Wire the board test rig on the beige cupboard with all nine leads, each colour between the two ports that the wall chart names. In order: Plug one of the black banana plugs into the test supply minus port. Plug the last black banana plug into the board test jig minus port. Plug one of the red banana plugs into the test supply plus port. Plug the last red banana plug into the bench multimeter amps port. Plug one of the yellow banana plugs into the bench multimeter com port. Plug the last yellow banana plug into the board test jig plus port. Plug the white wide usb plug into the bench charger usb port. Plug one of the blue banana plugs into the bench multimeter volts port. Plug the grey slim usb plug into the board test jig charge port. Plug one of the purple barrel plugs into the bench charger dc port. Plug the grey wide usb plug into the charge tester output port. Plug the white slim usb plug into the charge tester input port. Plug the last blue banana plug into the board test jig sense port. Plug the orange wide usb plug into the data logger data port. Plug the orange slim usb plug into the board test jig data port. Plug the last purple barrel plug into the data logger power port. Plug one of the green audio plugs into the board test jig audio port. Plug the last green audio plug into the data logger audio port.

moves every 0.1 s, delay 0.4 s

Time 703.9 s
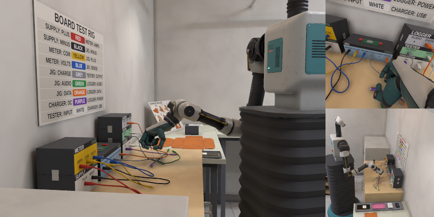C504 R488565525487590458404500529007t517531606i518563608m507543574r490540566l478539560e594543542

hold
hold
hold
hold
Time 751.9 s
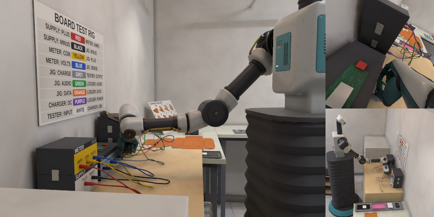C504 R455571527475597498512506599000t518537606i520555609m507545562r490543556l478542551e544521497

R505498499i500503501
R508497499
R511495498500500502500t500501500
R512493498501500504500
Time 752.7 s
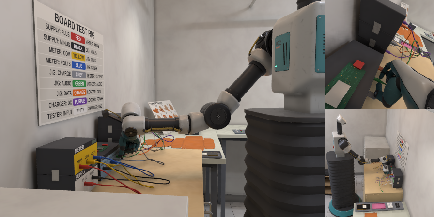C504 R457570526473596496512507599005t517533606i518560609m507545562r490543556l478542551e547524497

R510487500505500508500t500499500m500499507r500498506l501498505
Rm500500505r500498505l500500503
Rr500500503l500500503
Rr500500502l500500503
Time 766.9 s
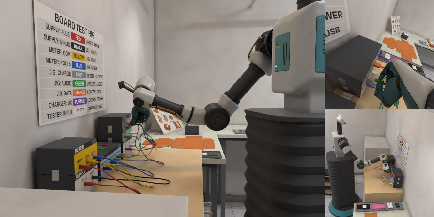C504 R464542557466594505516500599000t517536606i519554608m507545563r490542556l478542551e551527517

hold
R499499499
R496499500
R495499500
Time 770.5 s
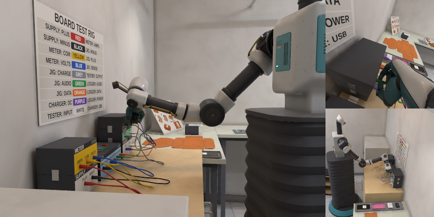C504 R458543558464593507518500598000t514538606i519555609m507545562r490543556l478542551e546523516

R496498497
R496499497
hold
R496498497
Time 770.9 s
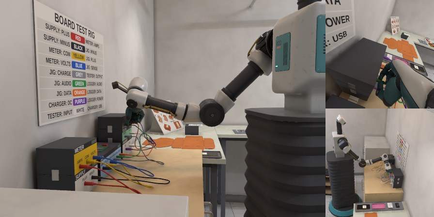C504 R458543557464593507518500598000t515538606i519555609m507545562r490543556l478542551e546523516

hold
hold
hold
R499498498t503510495i502489493
R501497499500500500500t500499500i500499500
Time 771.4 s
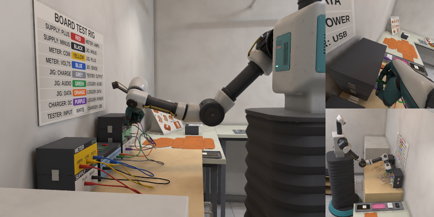C504 R458543557465593507518500598000t515538606i519555609m507545562r490543556l478542551e546522515

Rt500498500i500502500
Rt499496500i499504500
Rt500495501i499504499
Rt500497500
R502498498t500500499
Rt501501500i500502500m500499503r500498502l500499502
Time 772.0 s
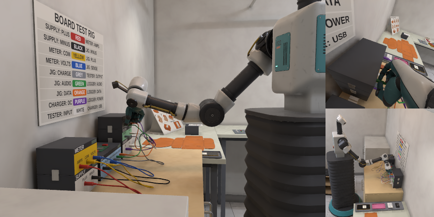C504 R458542557464593507518500598000t515537606i519556609m507545562r490543556l478542551e546523516

Rt502500500i500501500m500499506r500499503l500499503
R502497499r500498507l501498506
R505497498i500500499m499500506r500500505l500500504
R508496498m499500506r500499503l500500502
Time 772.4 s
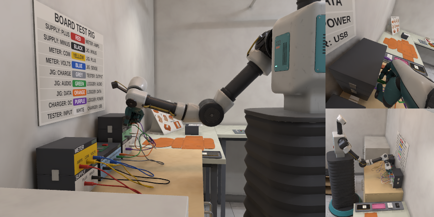C504 R458542557465593506518500598004t515533606i518560608m507545562r490543556l478542551e546523516

R510495498500500501500r500500502l500500502
R511492498501500502500
R512488498501500504500i500499500m500500502r500500502
R513484499501500505500r500500502l501500502
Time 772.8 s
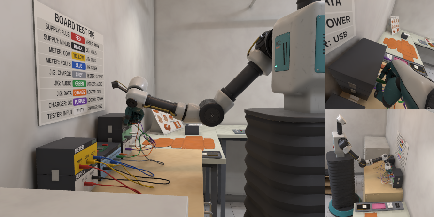C504 R458542557465593506518500598004t517533606i518561608m507543569r490541562l478540556e547523516

R514481500501500506500
R514482501501500506500r500499501
R510487501501500505500r500499501l500499501
R505493500
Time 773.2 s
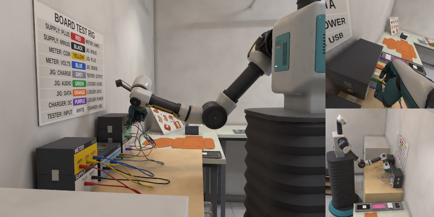C504 R462540557463592507518500598004t517533606i518562608m506543573r490541564l478540558e550526516

hold
hold
R505495499500501501500t500494500i499506500
R511490500500501502500t499484502i497518500
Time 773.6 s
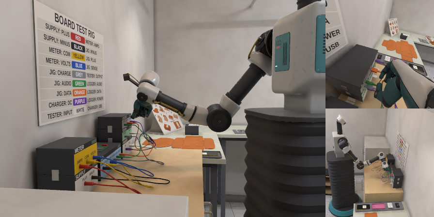C504 R466534557456589508518500598004t517533606i518561608m506543574r490541566l479539559e554528518

R519484500501503503500t497480509i497522509
R525481500501504504500t498486507i498517508
R529478499501505505500t498491505
R532476500501505505500t500495502
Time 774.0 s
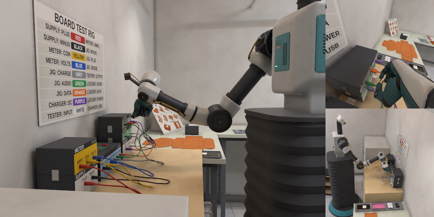C504 R467534557455589508518500598006t517532606i518562608m506543574r490540566l479539560e555529518

R532475500502505505500t500496502
R530477500502505504500
R525481499501504504500
R519485499501503503500
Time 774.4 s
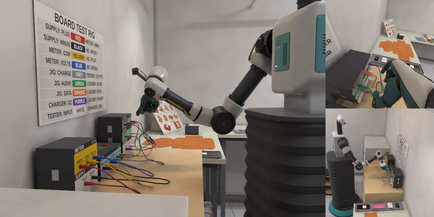C504 R475528558451586511523500597036t515513614i515584616m506543574r490540566l479539560e559531520

R512490499
R507494499
R503496499500501500500
hold
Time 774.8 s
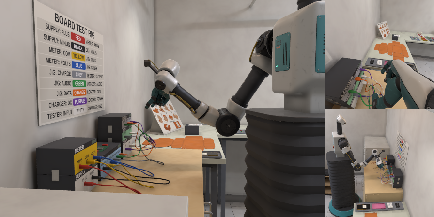C504 R485519558446583516528500596040t515509616i515584616m506543574r490540566l479539560e563533523

hold
hold
hold
hold
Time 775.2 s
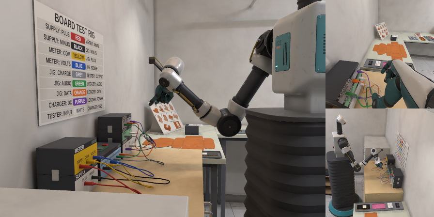C504 R489517558445582517530500595040t515509616i515584616m506543574r490540566l479539560e565534523

hold
hold
hold
hold
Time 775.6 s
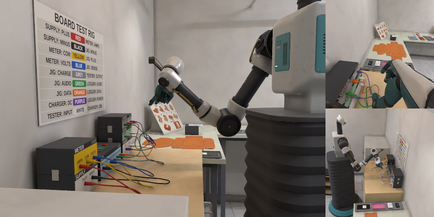C504 R489517558446582517530500595040t515509616i515584616m506543574r490540566l479539560e564533523

hold
hold
hold
hold
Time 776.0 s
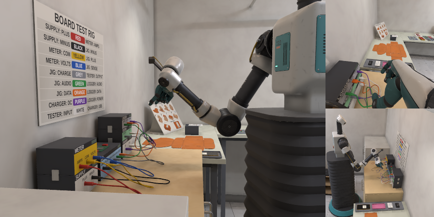C504 R489517558446582517530500595040t515509616i515584616m506543574r490540566l479539560e564533523

done
